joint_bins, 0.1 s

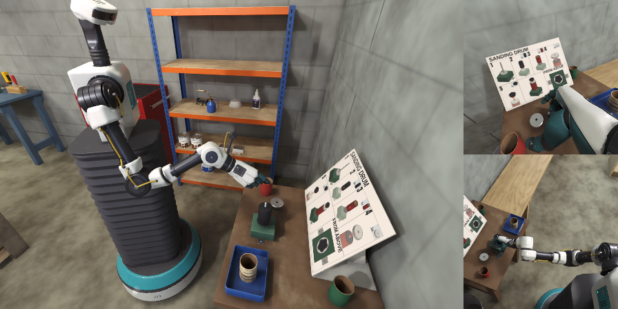R joints 12 17 105 0 -61 81, 571 -334 180, 63 39 -67, 52 -85 0, 52, tips 15 1 124, 15 93 125, 6 44 74, -10 40 66, -22 39 59. Torso joints 411. Base. Camera 355 -982 717, 13 83 -54, 99 -16 -1

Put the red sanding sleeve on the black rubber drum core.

133 120 117 132 134 115 138 128 128 128 128 128 128 128 128 128 128 128 128 128 128 128 128 128 128 128
